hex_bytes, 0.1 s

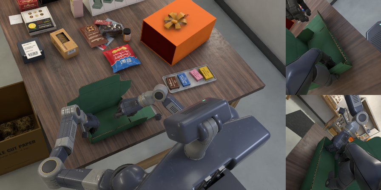R 39 1388 826, -31 95 10, -89 -26 -37, 22, tips 17 21 106, 17 73 108, 6 44 74, -10 40 66, -22 39 60. L -119 1469 774, -18 98 -6, -86 -19 -48, 3, tips 16 -31 125, 21 -49 123, 6 -50 125, -10 -43 52, -22 -42 51. Base. Camera 1496, 8 82 57, 100 -10 0

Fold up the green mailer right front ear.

8C38C784B7897F08ACD788008008008008008008008008008008008008008008007FD7FC800800800800FFF800800800800800800800800800800800800800800800800800800
